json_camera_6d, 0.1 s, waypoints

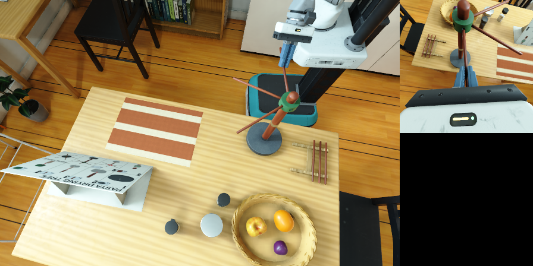R 286 -237 759, -12 85 51, -99 -6 -13, 7. Base. Camera 1719, -2 -38 -93
{"arm": {"position": [0.286, -0.237, 0.759], "rotation": [0.081, 0.516, -0.853, -0.990, -0.059, -0.130], "gripper": 0.007}, "base": [0.000, 0.000, 0.000]}

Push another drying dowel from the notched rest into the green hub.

{"arm": {"position": [0.286, -0.234, 0.758], "rotation": [0.074, 0.521, -0.850, -0.991, -0.058, -0.122], "gripper": 0.000}, "base": [0.001, 0.000, 0.000]}
